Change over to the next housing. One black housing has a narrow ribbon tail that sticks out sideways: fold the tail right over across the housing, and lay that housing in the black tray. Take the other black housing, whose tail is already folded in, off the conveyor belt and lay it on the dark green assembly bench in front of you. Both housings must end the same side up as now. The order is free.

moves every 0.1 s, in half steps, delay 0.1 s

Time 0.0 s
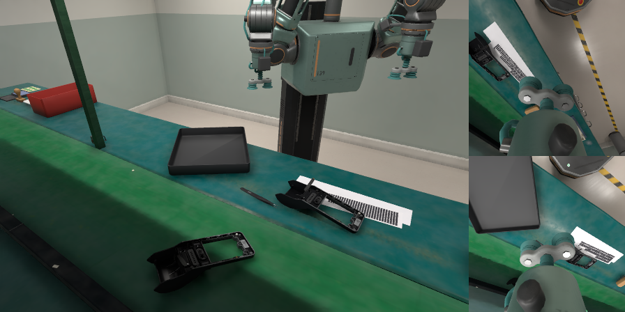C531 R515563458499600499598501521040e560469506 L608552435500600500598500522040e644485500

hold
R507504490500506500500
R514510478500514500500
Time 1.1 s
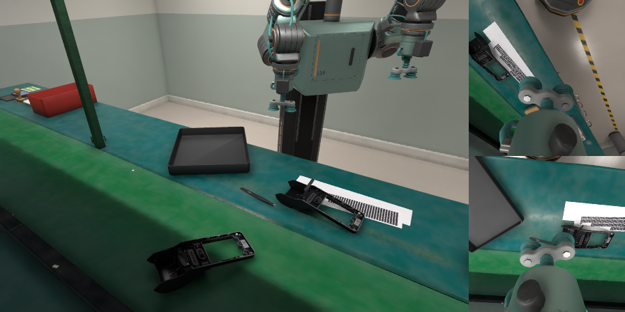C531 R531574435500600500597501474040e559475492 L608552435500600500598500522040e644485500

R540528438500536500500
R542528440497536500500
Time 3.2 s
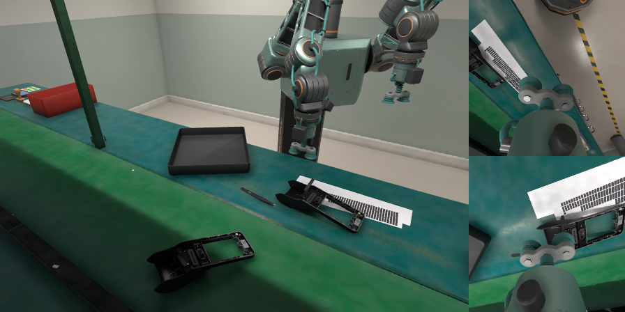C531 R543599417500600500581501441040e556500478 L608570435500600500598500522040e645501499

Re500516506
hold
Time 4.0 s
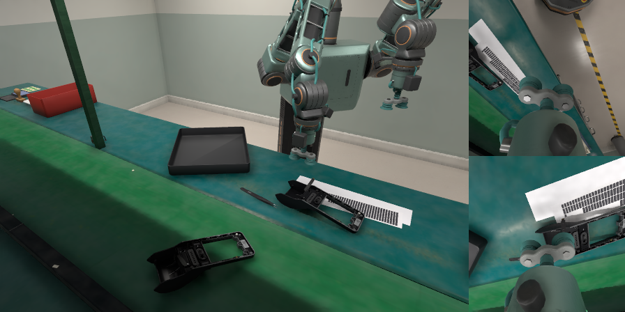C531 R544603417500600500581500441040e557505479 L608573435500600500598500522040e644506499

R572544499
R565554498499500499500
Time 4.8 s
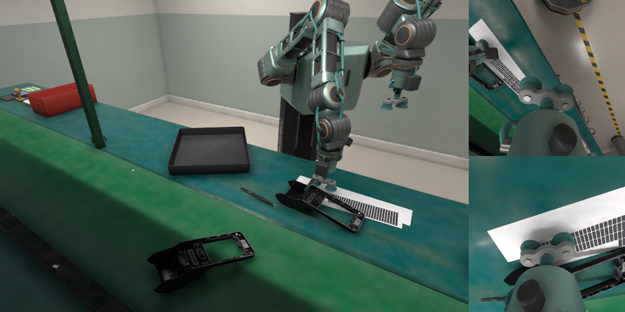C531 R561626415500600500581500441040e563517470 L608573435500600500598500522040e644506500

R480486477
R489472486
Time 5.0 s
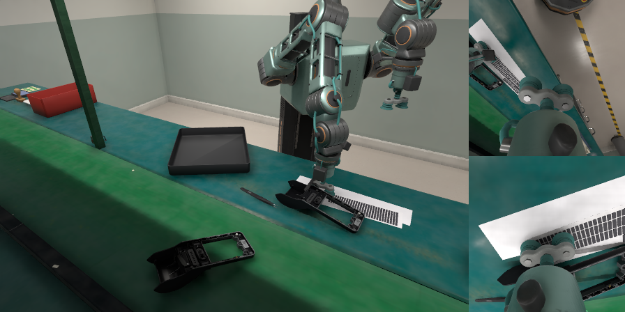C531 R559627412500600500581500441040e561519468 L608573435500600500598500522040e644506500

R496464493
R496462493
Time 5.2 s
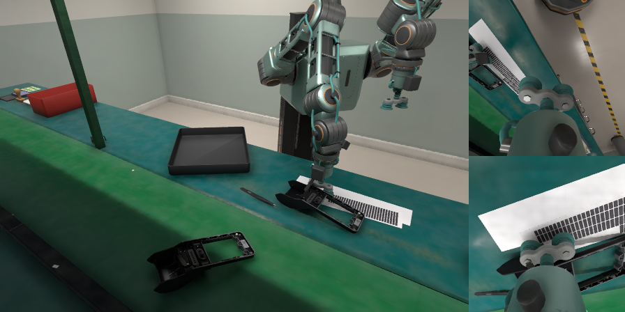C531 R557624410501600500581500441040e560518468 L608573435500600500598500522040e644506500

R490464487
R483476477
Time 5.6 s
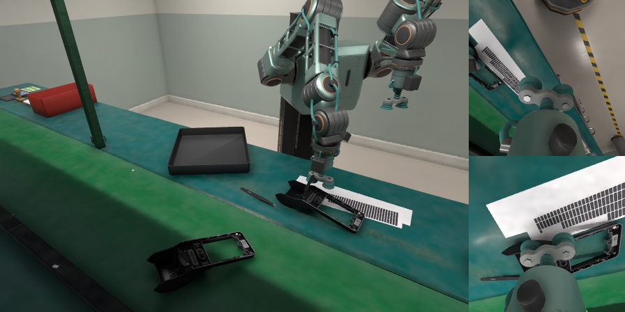C531 R555617407500600500581500441040e557515469 L608573435500600500598500522040e644506500

R475506466
R474508464
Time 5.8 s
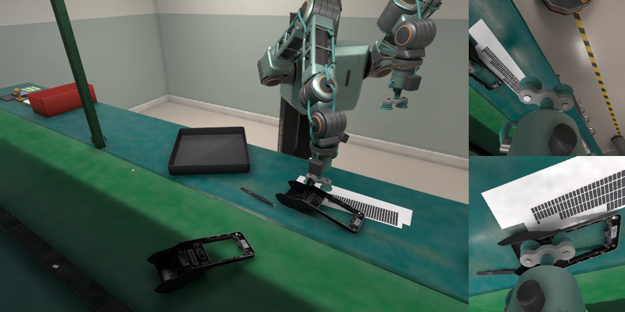C531 R552617403500600500581500442040e555517467 L608573435500600500598500522040e644506500

R475510466
R478508471
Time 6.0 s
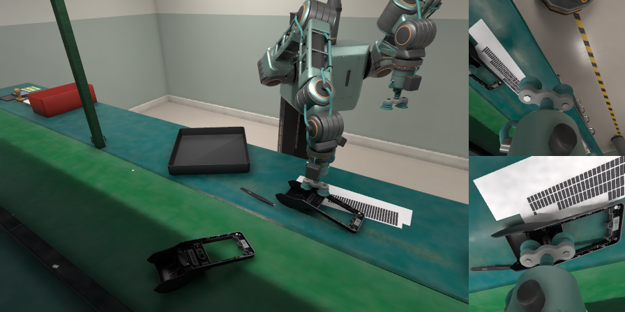C531 R549617399500600500581500442040e552520464 L608573435500600500598500522040e644506500

R482504479
R486494489500500503500
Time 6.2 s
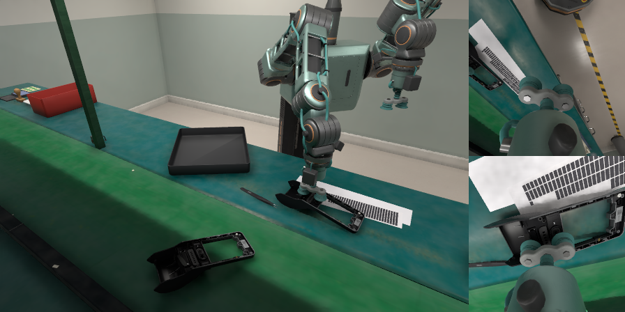C531 R547618396500600500581500442040e550522462 L608573435500600500598500522040e644506500

R487484498503500506500
R481478515506500509500
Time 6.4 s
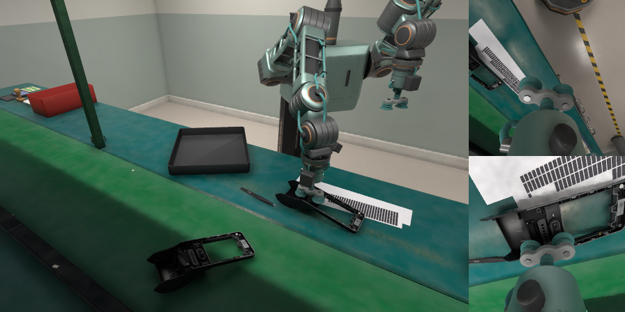C531 R545618394500600500581500442040e549523461 L608573435500600500598500522040e644506500

R473482532508500511500
R458490549511500514500
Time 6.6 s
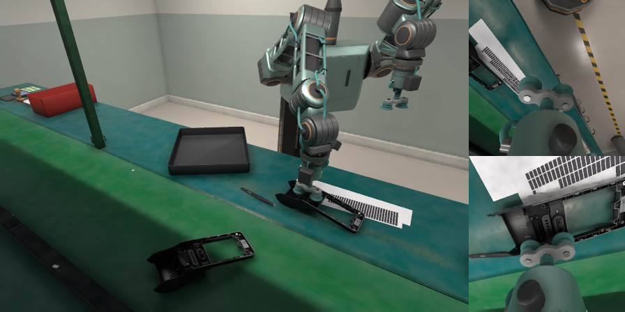C531 R543616396497600502581504442040e549522462 L608573435500600500598500522040e644506500

R448494559511500517500
R454496553510500516500
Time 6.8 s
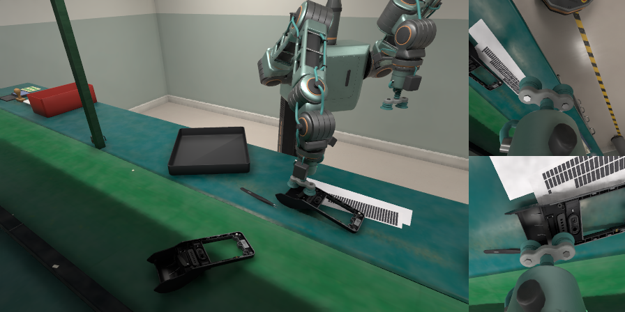C531 R539615401492599506581510442040e551519464 L608573435500600500598500522040e644506500

R467498538508500511500
R483500520
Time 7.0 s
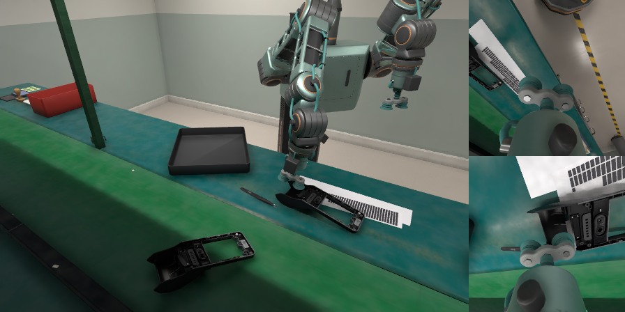C531 R533614407486599509580517442040e554517466 L608573435500600500598500522040e644506500

hold
R499500501501500501500
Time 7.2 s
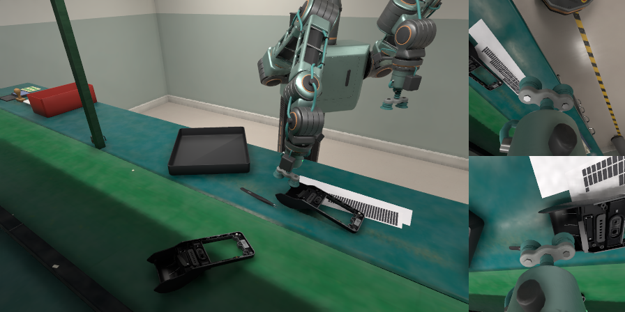C531 R531614409484598511580520443040e555517467 L608573435500600500598500522040e644506500

R501500501
R501502501500502500460
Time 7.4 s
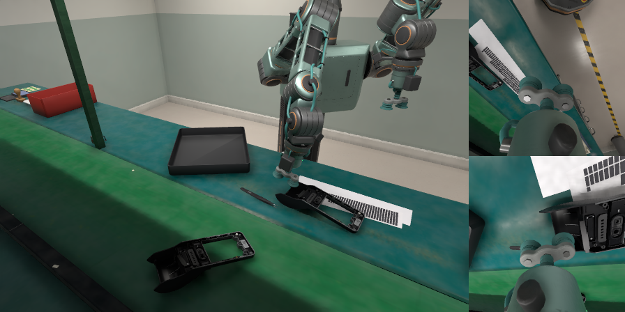C531 R531614409483598512579520443040e555517467 L608573435500600500598500522040e644506500

R503514503501502501500
R503528503
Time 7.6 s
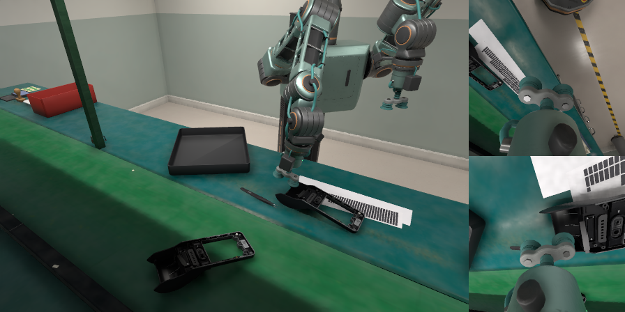C531 R531614409483598512579521442040e555517467 L608573435500600500598500522040e644506500

R503542503
R500548503
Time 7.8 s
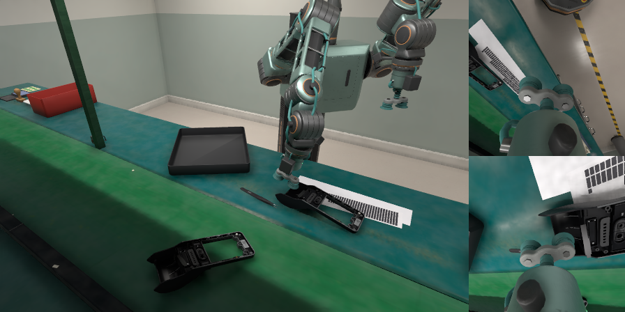C531 R532617410483598513579522442000e555519466 L608573435500600500598500522040e644506500

R500540503
R500526500
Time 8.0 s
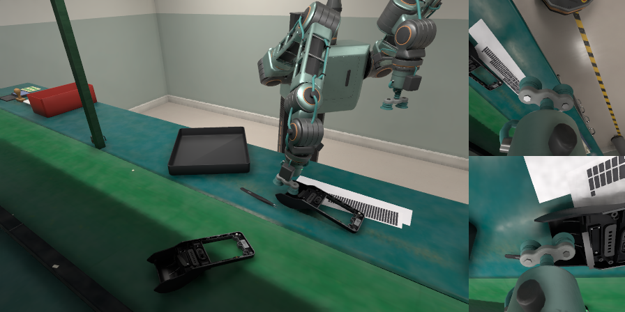C531 R532623410483598513579522442000e555522464 L608573435500600500598500522040e644506500

R500518500
R500516500
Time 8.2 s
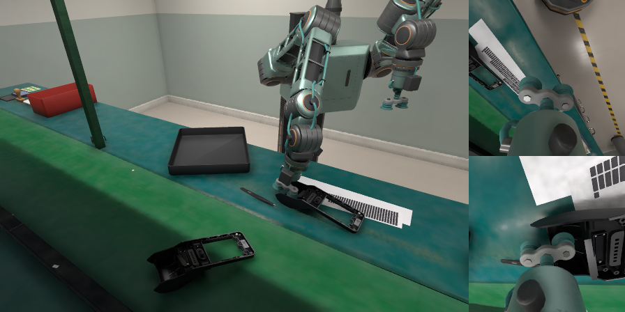C531 R532626410483598513579522442000e556524463 L608573435500600500598500522040e644506500

hold
R500504503501502501500
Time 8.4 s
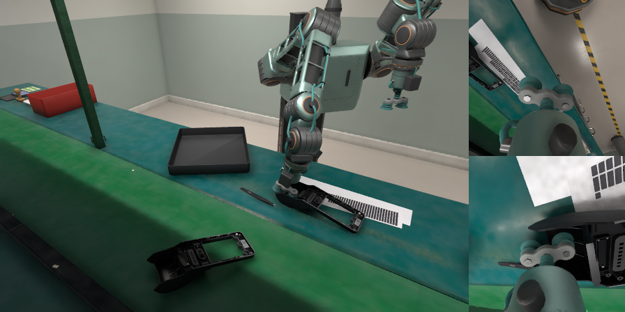C531 R532628410483598512579521442000e555525462 L608573435500600500598500522040e644506500

hold
R500502500
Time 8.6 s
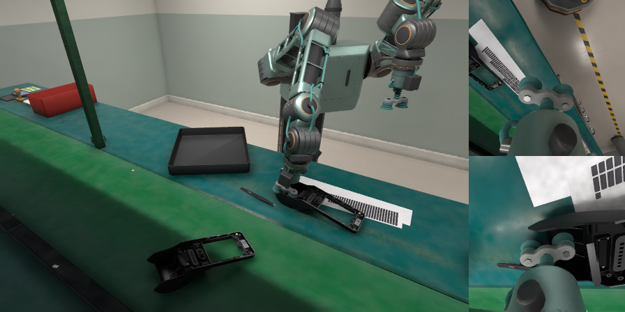C531 R532628410484598511579520442000e555524462 L608573435500600500598500522040e644506500

R500498500e513508499
R500484500
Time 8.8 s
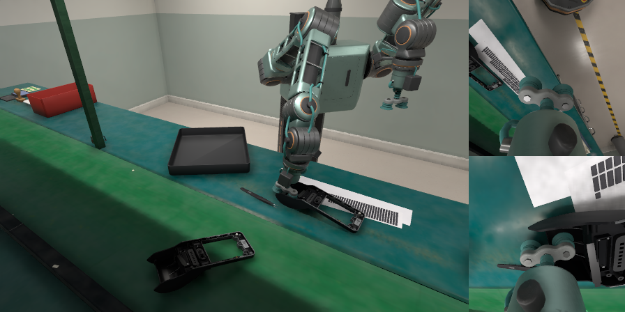C531 R532628410485598511579519441000e555524462 L608573435500600500598500522040e644506500

R499462501
R493434510
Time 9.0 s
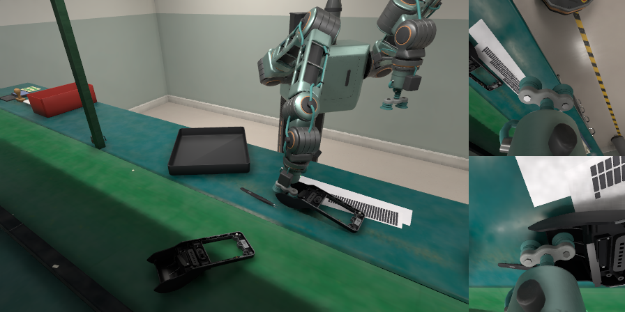C531 R532627410484598512579520441000e555524463 L608573435500600500598500522040e644506500

R480418522504502504500
R458432546504504504500
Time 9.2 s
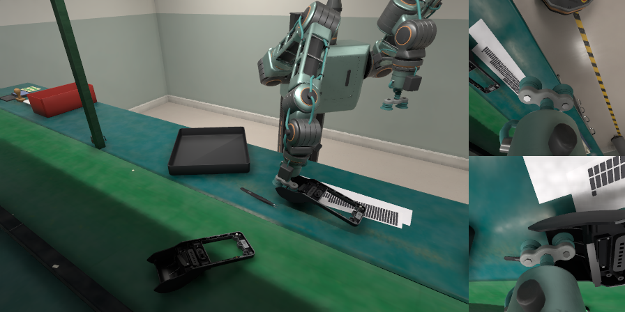C531 R531620411484598511579519441000e555519465 L608573435500600500598500522040e644506499

R440458564
R430480574504502504500
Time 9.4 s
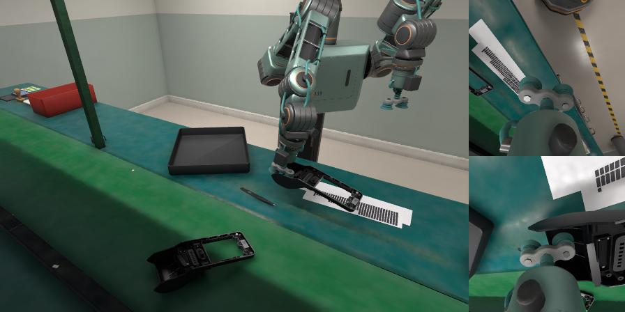C531 R527612416484598512578519440000e554513470 L608573435500600500598500522040e644506499

R426494578504504504500e501482518
R426500581e501488513
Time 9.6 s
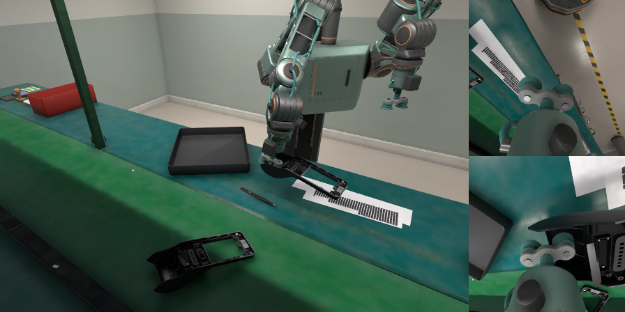C531 R519610423485598512578519440000e553509474 L608573435500600500598500522040e644506499

R426500581504502504500
R426500581504504504500
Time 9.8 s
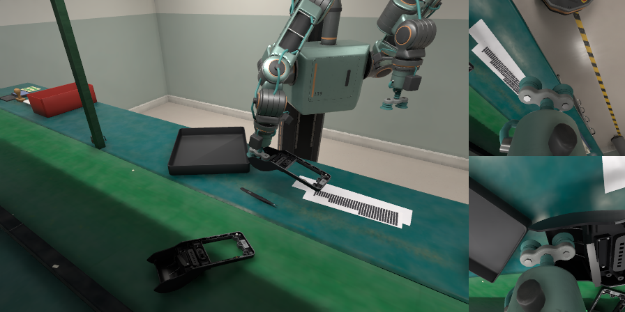C531 R511610432485598512577519439000e553507475 L608573435500600500598500522040e644506500

R426502581
R427500580504502504500
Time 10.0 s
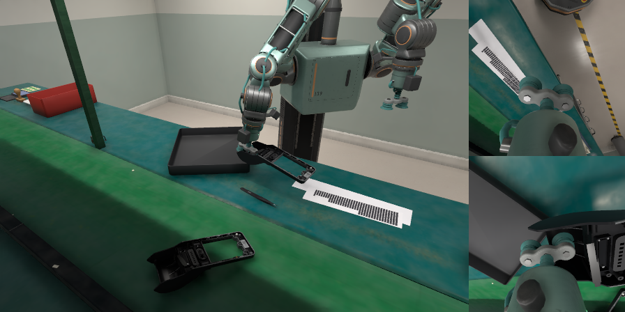C531 R503610441485598512576519438000e550505477 L608573435500600500598500522040e644506499

R427500580504502504500
R426500581506504506500
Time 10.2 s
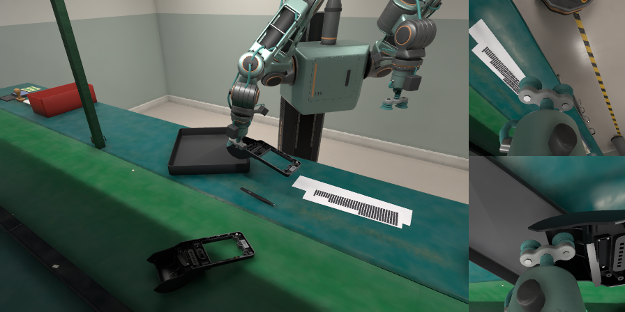C531 R495610450486598512576519437000e546503477 L608573435500600500598500522040e644506499

R426500581e469500494
R427500580504502504500e463502494
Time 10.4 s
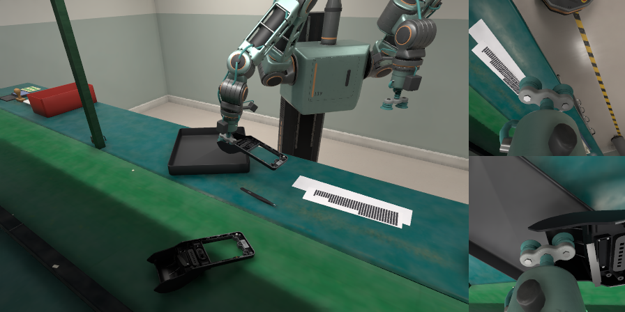C531 R486610459486598513575519436000e542502478 L608573435500600500598500522040e644506499

R426500578504502504500
R426500578504504504500
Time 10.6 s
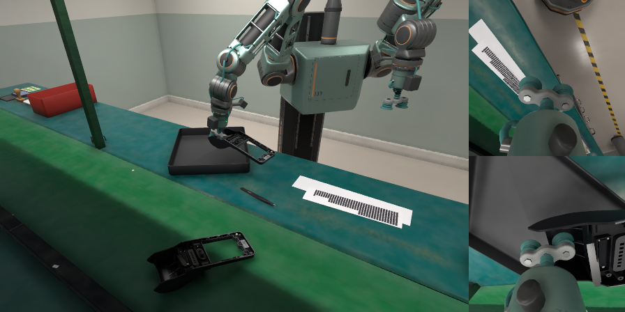C531 R478610468486598513574519436000e536501478 L608573435500600500598500522040e644506499

R427502580
R430502577
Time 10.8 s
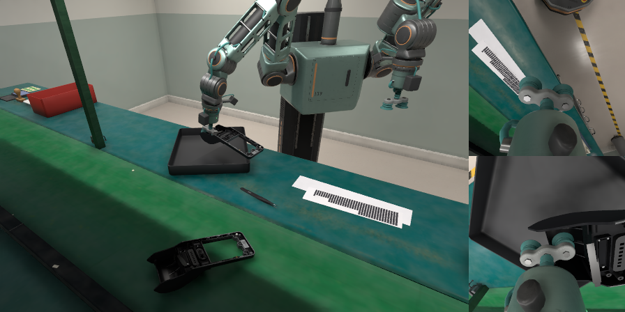C531 R470610476486598513574519435000e529501479 L608573435500600500598500522040e644506499

R434500570506502506500
R447498555
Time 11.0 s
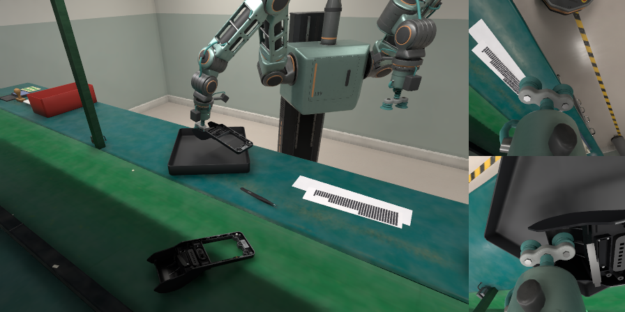C531 R462611485486598513573519435000e521500480 L608573435500600500598500522040e644506499

R464498538504502504500
R483500520
